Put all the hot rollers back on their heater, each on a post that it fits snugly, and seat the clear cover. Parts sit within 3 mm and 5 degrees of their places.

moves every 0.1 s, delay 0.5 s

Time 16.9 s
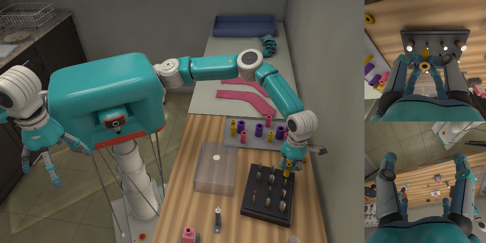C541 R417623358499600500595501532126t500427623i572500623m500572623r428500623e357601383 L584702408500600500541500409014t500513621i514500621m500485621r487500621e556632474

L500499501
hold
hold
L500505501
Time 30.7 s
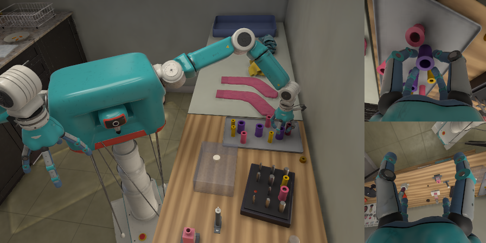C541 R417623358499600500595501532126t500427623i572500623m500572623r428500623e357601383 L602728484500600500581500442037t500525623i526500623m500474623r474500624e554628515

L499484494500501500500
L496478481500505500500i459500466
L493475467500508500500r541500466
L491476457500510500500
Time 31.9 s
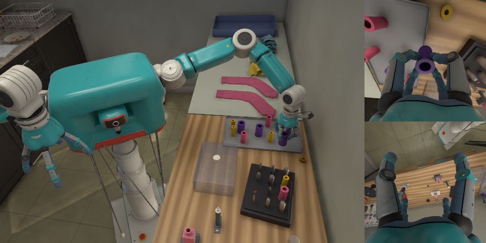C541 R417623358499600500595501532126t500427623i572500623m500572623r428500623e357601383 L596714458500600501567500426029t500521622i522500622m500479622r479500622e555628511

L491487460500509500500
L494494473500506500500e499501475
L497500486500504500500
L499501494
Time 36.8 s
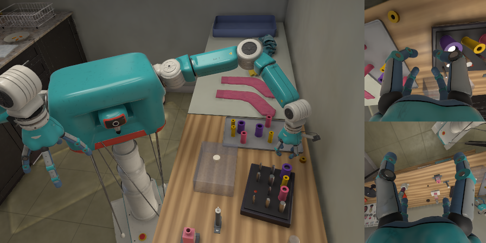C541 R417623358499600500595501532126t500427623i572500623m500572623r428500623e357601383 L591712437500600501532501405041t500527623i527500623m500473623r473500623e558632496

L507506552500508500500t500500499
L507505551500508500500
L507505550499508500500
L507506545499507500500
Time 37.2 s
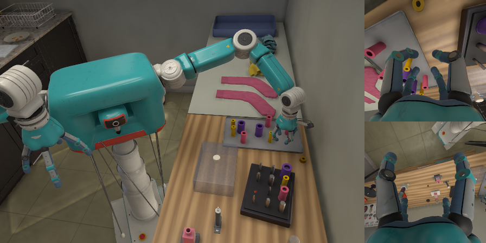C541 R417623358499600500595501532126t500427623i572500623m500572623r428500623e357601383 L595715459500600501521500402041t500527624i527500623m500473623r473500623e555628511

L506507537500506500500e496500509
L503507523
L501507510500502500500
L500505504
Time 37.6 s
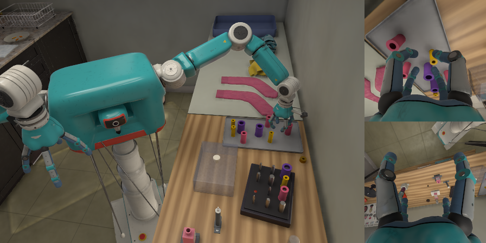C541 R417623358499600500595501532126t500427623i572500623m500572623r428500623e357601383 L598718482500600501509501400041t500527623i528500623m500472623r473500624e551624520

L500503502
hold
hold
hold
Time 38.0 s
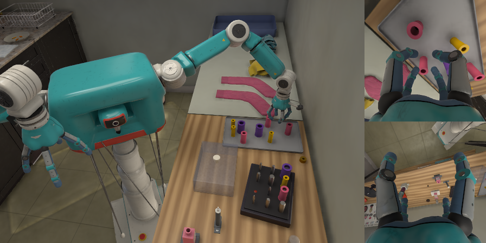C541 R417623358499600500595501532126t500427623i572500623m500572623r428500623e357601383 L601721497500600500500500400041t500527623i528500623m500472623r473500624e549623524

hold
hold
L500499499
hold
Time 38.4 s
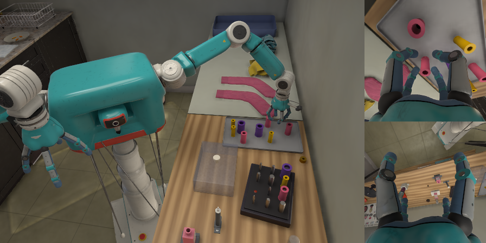C541 R417623358499600500595501532126t500427623i572500623m500572623r428500623e357601383 L601723498500600500499500400041t500527623i528500623m500472623r473500624e549624523

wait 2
L506497496500499500500
L514496491500497500500
L523495486500495500500
L529494483500495500500
L523498487500496500500
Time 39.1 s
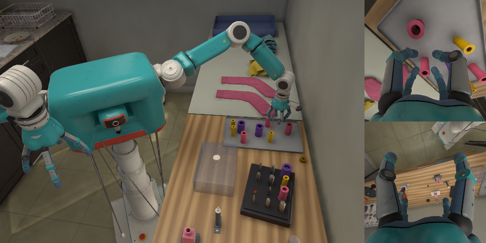C541 R417623358499600500595501532126t500427623i572500623m500572623r428500623e357601383 L601723498500600500499500400041t500527623i528500623m500472623r473500624e549624523

L513503493
L506504498500499499500
L503502499500499499500
hold
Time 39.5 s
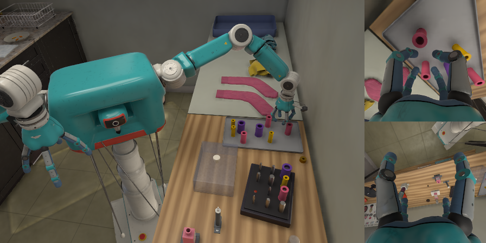C541 R417623358499600500595501532126t500427623i572500623m500572623r428500623e357601383 L606722494500600500504500400041t500527623i528500623m500472623r473500624e552626519

hold
hold
hold
hold
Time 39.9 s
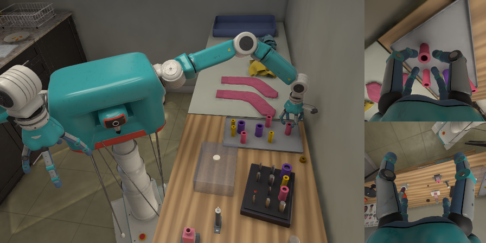C541 R417623358499600500595501532126t500427623i572500623m500572623r428500623e357601383 L613723490500600500507500400041t500527623i528500623m500472623r473500624e555631512

L499499501
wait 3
L500504503
L499510504t500497501i495500500m500505500r505500500
L499514503t500489501i488500500m500512500r512500500
L500513501
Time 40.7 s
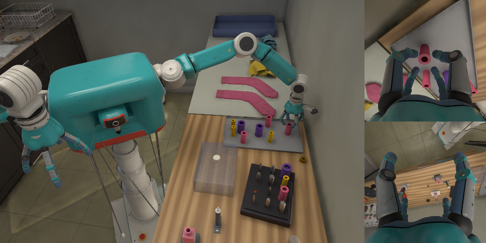C541 R417623358499600500595501532126t500427623i572500623m500572623r428500623e357601383 L614723490500600500508500400041t500527623i528500623m500472623r473500624e555631512

L500507500t500495498i492500497m500508497r509500497
Lt500485492i478500488m500523488r523500488
Lt500478486i468500478m500533478r533500477
Lt500473482i463500471m500537471r538500470
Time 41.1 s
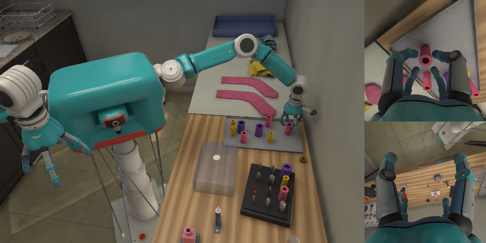C541 R417623358499600500595501532126t500427623i572500623m500572623r428500623e357601383 L613726491500600500508500400038t500526623i526500623m500474623r474500624e556632511

L498492498t500471478i460500465m500540465r540500464
L495486493500499500500t500471478i459500464m500540464r541500463
L489480482500497500500
L484478470500495500500
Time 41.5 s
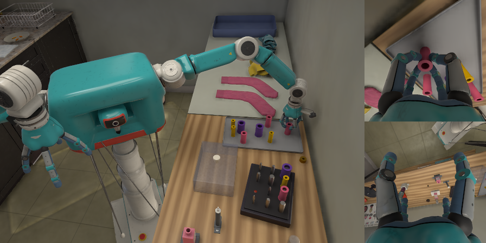C541 R417623358499600500595501532126t500427623i572500623m500572623r428500623e357601383 L613729491500600500508500400023t500518622i518500622m500482623r482500623e557634509

L480478462500494500500
L477480459500494500500
L476481458500494500500
L476482457500493500500
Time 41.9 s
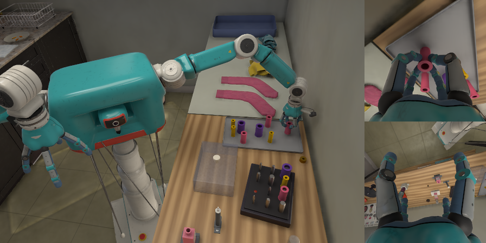C541 R417623358499600500595501532126t500427623i572500623m500572623r428500623e357601383 L612726488500600500509500400021t500517621i517500622m500483622r483500622e556632511

L476484456500493501500
L476485456500493501500
L476484456500494500500
L476484457500494500500
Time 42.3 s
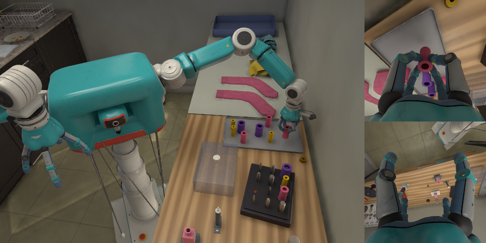C541 R417623358499600500595501532126t500427623i572500623m500572623r428500623e357601383 L603717472501600500517500402021t500517621i517500622m500483622r483500622e554628513

L477485458499493500500
L477486459499493500500e503498475
L478488461500494500500
L480490463500495500500
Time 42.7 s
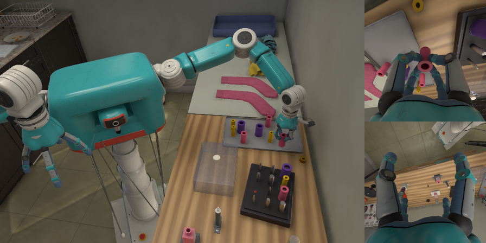C541 R417623358499600500595501532126t500427623i572500623m500572623r428500623e357601383 L593710453500600501527500404021t500517621i517500622m500483622r483500622e555627509

L486495475500496500500
L492499487
L496500494500499500500
L498500497
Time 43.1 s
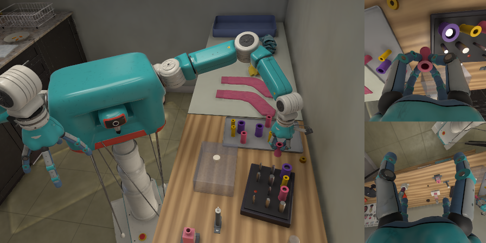C541 R417623358499600500595501532126t500427623i572500623m500572623r428500623e357601383 L583704434500600500536500407021t500517621i517500622m500483622r483500622e557627500

L498499498
hold
hold
L500499501t500472480m500541463r541500462
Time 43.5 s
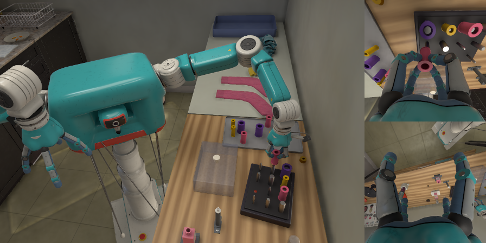C541 R417623358499600500595501532126t500427623i572500623m500572623r428500623e357601383 L577703425500600500541500409021t500517621i517500622m500483622r483500622e557628492

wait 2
L500505501
L500512501
L500517501
L500519501
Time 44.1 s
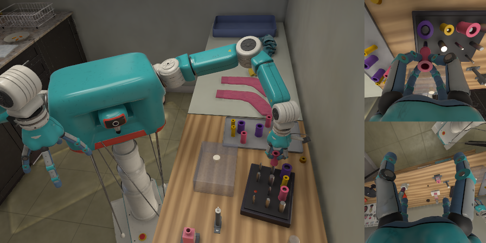C541 R417623358499600500595501532126t500427623i572500623m500572623r428500623e357601383 L577703424500600500541500409021t500517622i517500622m500483622r483500622e557628491

L500524501
L500531501
L501532502
L500527502
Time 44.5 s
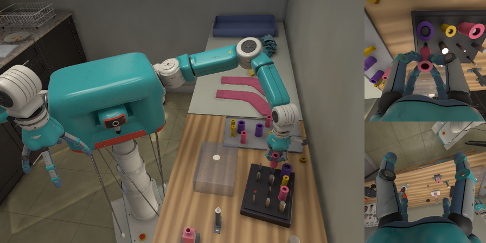C541 R417623358499600500595501532126t500427623i572500623m500572623r428500623e357601383 L577707424500600500541500409021t500517622i517500622m500483622r483500622e557629490

L500517502
L500510502t500471478m500540464r540500463
hold
hold
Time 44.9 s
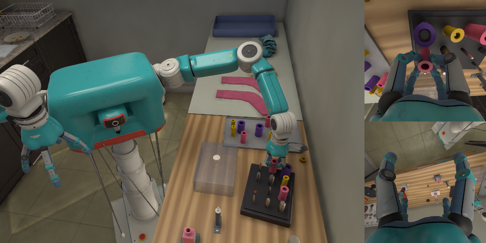C541 R417623358499600500595501532126t500427623i572500623m500572623r428500623e357601383 L577716423500600500541500409021t500517622i517500622m500483622r483500622e558632487

L500505502t500477486i466500476m500534476r534500476
L500501502t500492496i486500494m500513494r513500494
L500500501t500501500i500500501m500499500r500500501
Lt500502500i502500500m500498500r499500500
Lt500503500i503500500m500498500r498500500
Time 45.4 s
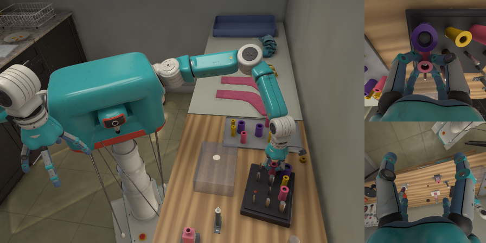C541 R416623359499600500595501532126t500427623i572500623m500572623r428500623e357601383 L577720423500600500541499409021t500517621i518500622m500483622r483500622e558634486

L500500501t500503500i503500499m500497500r497500499
L500493501t500508501i508500500m500492501r491500500
L500484502m500492500r490500500
L501477508r493500501
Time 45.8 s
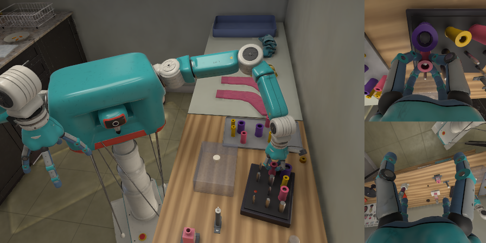C541 R417623358499600500595501532126t500427623i572500623m500572623r428500623e357601383 L577719424500600500541500409024t500519622i519500623m500481622r481500623e558634486

L503477516t500500501i500500501m500500501r499500500
L506486530500501500500t500491497i487500496m500514496r514500496
L508497543500502500500t500497500i498500500m500502500r503500500
L510505550500502500500t500491497i487500495m500512495r512500496
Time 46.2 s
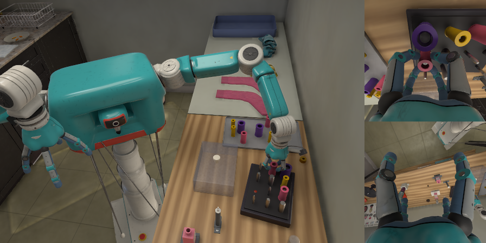C541 R417623358499600500595501532126t500427623i572500623m500572623r428500623e357601383 L577718424500600500541500409035t500524622i524500622m500476623r477500623e558633487

L510508550500502500500t500482492i476500487m500523487r524500487
L510509550500502501500t500497499i495500498m500506498r506500498
L510509551500502501500t500507503i509500504m500491504r491500504
L510509551500502500500m500484508
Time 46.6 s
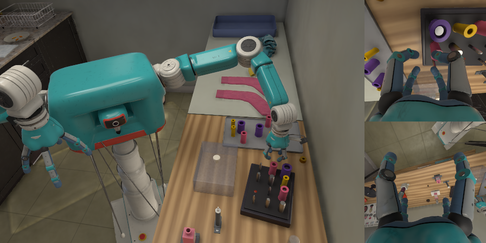C541 R417623358499600500595501532126t500427623i572500623m500572623r428500623e357601383 L579711433500600500540500408031t500523622i522500622m500478622r477500622e558630495

L509508549500503500500i512500505
L509509544
L508509536500501500500
L505508523500501500500
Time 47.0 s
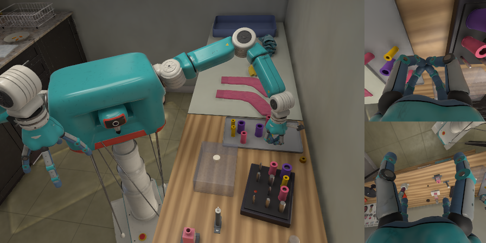C541 R417623358499600500595501532126t500427623i572500623m500572623r428500623e357601383 L584715454500600500537500407008t500513618i509500616m500491616r491500616e555627510

L502507511
L501505504
L500503501
hold
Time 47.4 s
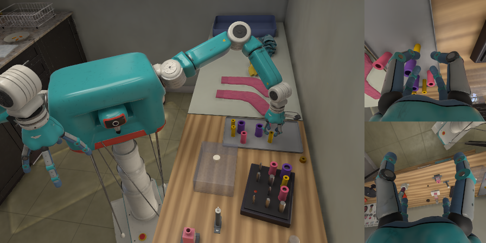C541 R417623358499600500595501532126t500427623i572500623m500572623r428500623e357601383 L588719474500600500534500406033t500523623i523500623m500477623r477500623e551624520

hold
hold
L500505500
L501512499t500496500i497500500m500504500r504500500
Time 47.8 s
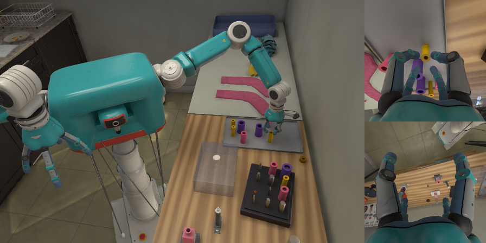C541 R417623358499600500595501532126t500427623i572500623m500572623r428500623e357601383 L589722479500600500534500406033t500524623i524500623m500477623r476500623e550624521

L501515499t500488500i489500500m500512500r511500500
L500513500i489500500r512500500
L500507501t500496498i494500498m500507497r506500498
Lt500486491i479500487m500522486r521500487
Lt500475482i466500473m500536471r534500473
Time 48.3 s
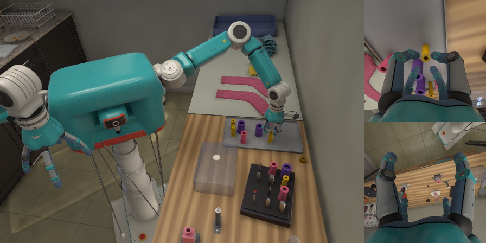C541 R417623358499600500595501532126t500427623i572500623m500572623r428500623e357601383 L589724479500600500534500406033t500524623i524500623m500477623r476500623e551625521

L500498500t500470477i461500464m500540463r539500464
L499490500i462500465
L499480499
L499467496e491493516
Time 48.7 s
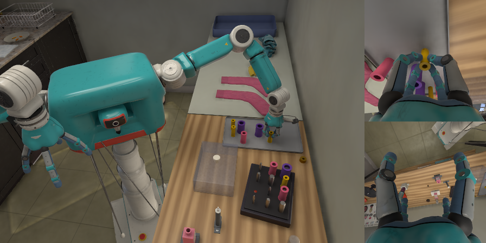C541 R417623358499600500595501532126t500427623i572500623m500572623r428500623e357601383 L589729478500600500534500406017t500515624i516500623m500484624r485500624e552626518

L497457490
L494454480
L491458470500499500500
L489467459
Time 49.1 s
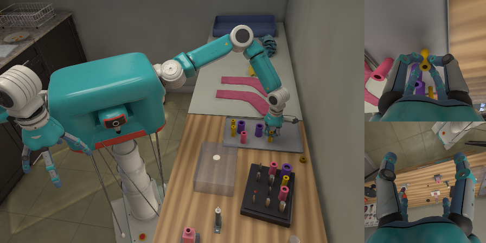C541 R417623358499600500595501532126t500427623i572500623m500572623r428500623e357601383 L589728478500600500534500406014t500513621i514500621m500486622r487500621e552626518

L487476452500498500500
L487484449
L486490448500498500500
L486495447
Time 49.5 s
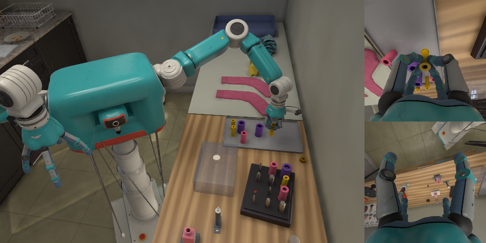C541 R417623358499600500595501532126t500427623i572500623m500572623r428500623e357601383 L588712474500600500534500406014t500513621i514500621m500486622r487500621e549623524

L486498447500498500500
L486499447e508505455
L486500448500499500500e505505454
L486500449499498500500e502505454
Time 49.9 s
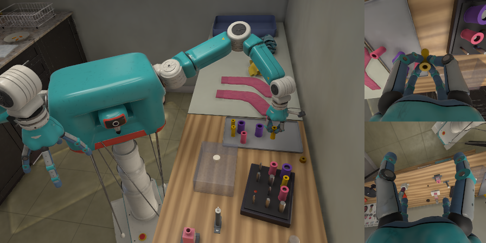C541 R417623358499600500595501532126t500427623i572500623m500572623r428500623e357601383 L583701454500600500536500407013t500513621i514500621m500486622r487500621e552624516

L486501450
L487501452
L488503456500499499500
L491504469
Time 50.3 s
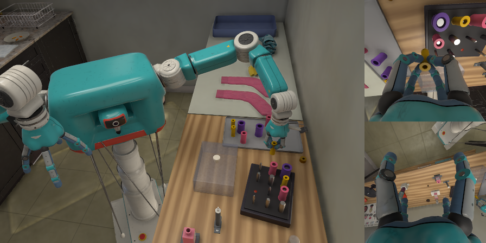C541 R417623358499600500595501532126t500427623i572500623m500572623r428500623e357601383 L576700431500600501538501408013t500513621i514500621m500486622r487500621e557627499

L495504483499499500500
L498502493
L499501497
hold
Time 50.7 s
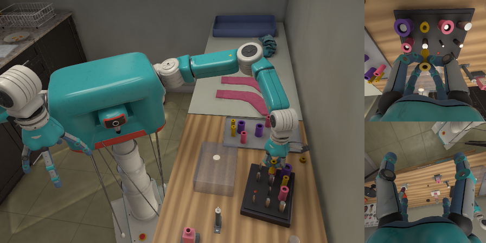C541 R417623358499600500595501532126t500427623i572500623m500572623r428500623e357601383 L570701409500600500540500408013t500513621i514500621m500486622r487500621e557630479

L499499500
hold
L500498501
hold
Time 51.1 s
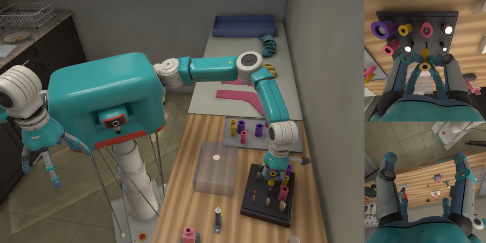C541 R417623358499600500595501532126t500427623i572500623m500572623r428500623e357601383 L568703399500600500542500409013t500513621i514500621m500486622r487500621e555633469

hold
L500504501501500500500
L500510501
L500512501
L500512501
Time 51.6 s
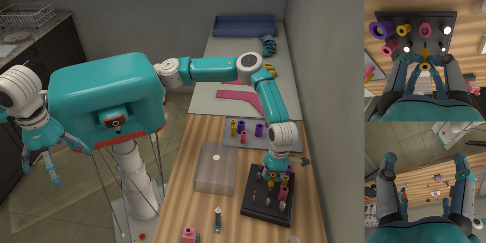C541 R417623358499600500595501532126t500427623i572500623m500572623r428500623e357601383 L567703399500600500542500409013t500513621i514500621m500486622r487500621e555633469

L500516501
L500520501
L500525501
L500527501
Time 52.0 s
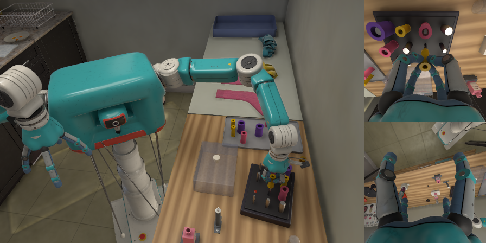C541 R417623358499600500595501532126t500427623i572500623m500572623r428500623e357601383 L568706399500600501542501409013t500513621i514500621m500486622r487500621e555634468

L500524501
L500518501
hold
L501509502
